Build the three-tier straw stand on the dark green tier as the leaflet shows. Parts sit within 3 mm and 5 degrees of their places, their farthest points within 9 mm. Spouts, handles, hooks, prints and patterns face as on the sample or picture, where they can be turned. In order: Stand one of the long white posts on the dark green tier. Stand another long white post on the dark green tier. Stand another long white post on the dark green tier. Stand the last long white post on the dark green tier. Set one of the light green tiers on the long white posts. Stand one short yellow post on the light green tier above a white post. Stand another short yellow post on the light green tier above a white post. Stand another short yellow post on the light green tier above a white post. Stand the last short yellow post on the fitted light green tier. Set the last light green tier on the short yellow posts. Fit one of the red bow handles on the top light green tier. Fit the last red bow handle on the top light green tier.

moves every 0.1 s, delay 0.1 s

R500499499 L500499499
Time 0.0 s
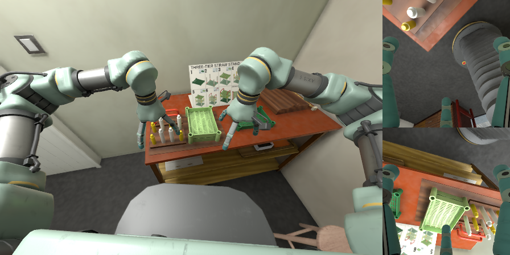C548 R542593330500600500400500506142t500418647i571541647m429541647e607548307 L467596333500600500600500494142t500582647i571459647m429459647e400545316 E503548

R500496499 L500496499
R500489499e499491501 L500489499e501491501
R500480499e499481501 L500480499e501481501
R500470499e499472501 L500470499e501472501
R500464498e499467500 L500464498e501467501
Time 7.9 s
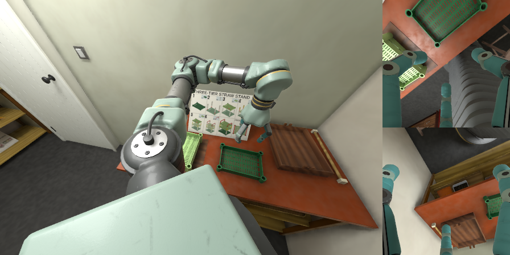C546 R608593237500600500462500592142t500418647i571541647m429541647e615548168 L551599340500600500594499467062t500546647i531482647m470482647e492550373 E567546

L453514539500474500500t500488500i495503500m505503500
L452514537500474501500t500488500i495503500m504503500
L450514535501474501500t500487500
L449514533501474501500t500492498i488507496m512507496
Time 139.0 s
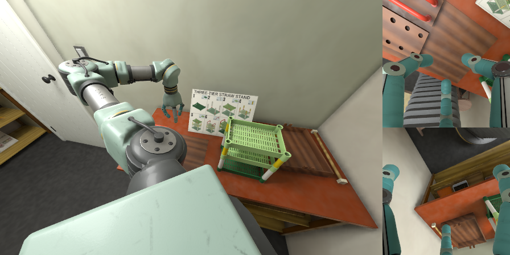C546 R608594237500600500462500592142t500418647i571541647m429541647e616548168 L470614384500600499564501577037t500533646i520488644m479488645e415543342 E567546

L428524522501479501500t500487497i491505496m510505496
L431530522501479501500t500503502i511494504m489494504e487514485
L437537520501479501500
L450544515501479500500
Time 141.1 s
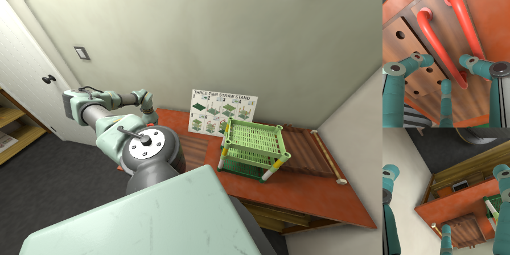C546 R608595237500600500462500592142t500418647i571541647m429541647e616549168 L440653395500600500525500597045t500531647i527485647m473485647e412562338 E567546

hold
hold
hold
Lt500496500i496502500m504502500
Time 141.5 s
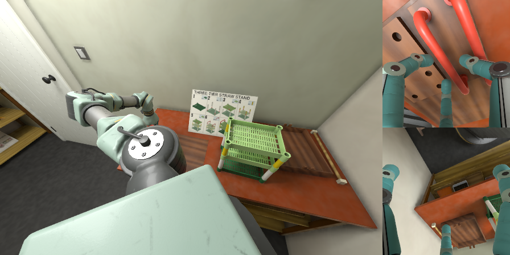C546 R608595237500600500462500592142t500418647i571541647m429541647e616549168 L440654395500600500526500597045t500531647i526485647m473485647e413563338 E567546

Lt500488500i490506500m511506500
Lt500488500i489506500
Lt500488500i489506500m511506500
Lt500496499i494503498m506503498
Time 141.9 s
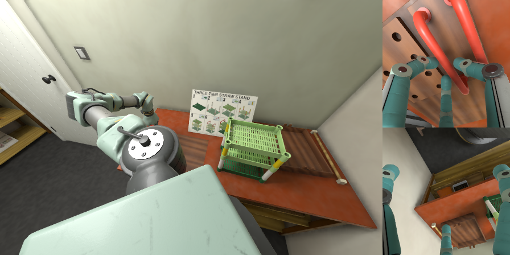C546 R608595237500600500462500592142t500418647i571541647m429541647e616549168 L440654395500600500526500597020t500518647i516491647m484491647e413563338 E567546

Lt500486493i482510489m519511489
Lt500475485i470518476m531518476
Lt500470479i466520469m534521468
Lt500471480i472519473m529519471
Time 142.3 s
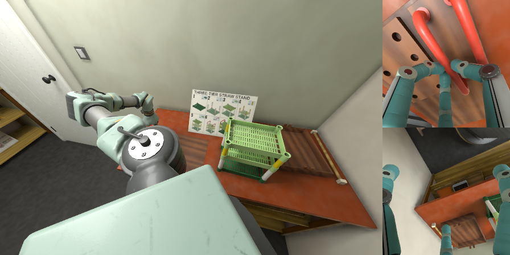C546 R608595237500600500462500592142t500418647i571541647m429541647e616549168 L440654395500600500526500597007t500516645i505493642m493493643e413563338 E567546

Lt500470481i474519475m528519473
L499497499t500471481
L499490499i474520474e498499498
L499481499
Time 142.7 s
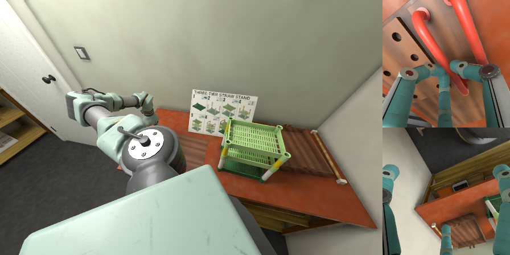C546 R608594237500600500462500592142t500418647i571541647m429541647e616549168 L440653395500600500525500597006t500515644i505492642m494492643e412563338 E567546

L499466498
L499453498500501500500
L500440498500503500500e492468492
L502431497500506500500e494465491
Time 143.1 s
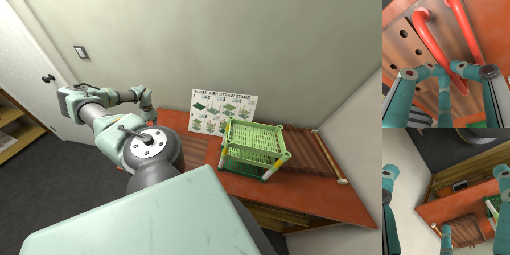C546 R608594237500600500462500592142t500418647i571541647m429541647e616548168 L440641395500600500526500596006t500515644i505492642m494492643e410556336 E567546

L508427495500510500500e495463492
L516427493500513500500e498461494
L528432489500516500500e501465497
L540438485500517500500
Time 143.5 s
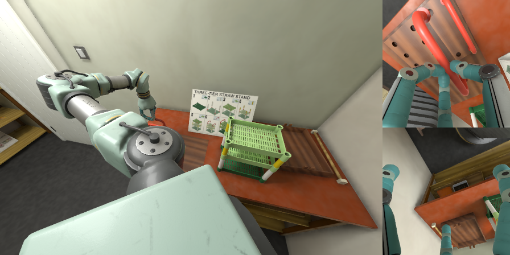C546 R608594237500600500462500592142t500418647i571541647m429541647e616548168 L444620393500600501537499593006t500515644i505492642m494492643e409545333 E567546

L550447481500517500500
L557456479500517500500
L562464477500517500500
L566470475500518500500e520493524
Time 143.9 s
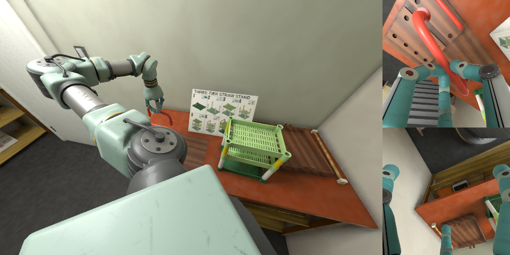C546 R608594237500600500462500592142t500418647i571541647m429541647e616548168 L463604387500600501555499583006t500515644i505492642m494492643e412537336 E567546

L568474475500517500500
L569476474500517500500
L569477474499517499500
L568478474499517499500
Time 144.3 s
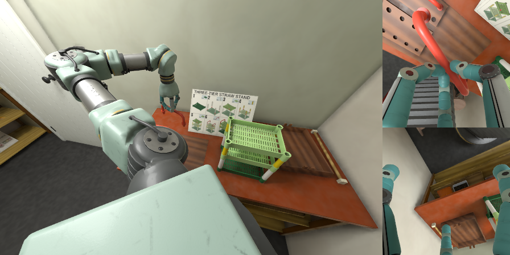C546 R608594237500600500462500592142t500418647i571541647m429541647e616548168 L481598381500600501568499573006t500515644i505492642m494492643e420536345 E567546

L568478474500517499500
L568478474500517500500e550514542
L569478474500518500500
L569478474500518500500
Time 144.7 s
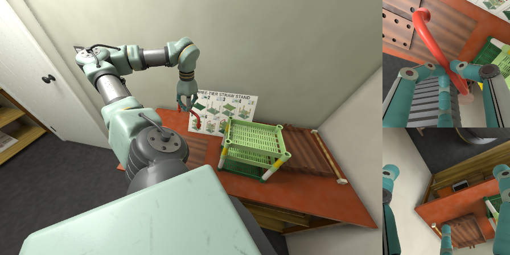C546 R608594237500600500462500592142t500418647i571541647m429541647e616548168 L502591373500600501580500560006t500515644i505492642m494492643e434539357 E567546

L569478474500518500500
L568478475500517500500
Re499500501 L568479475499516499500e592545533
L567479474499516499500e593532525
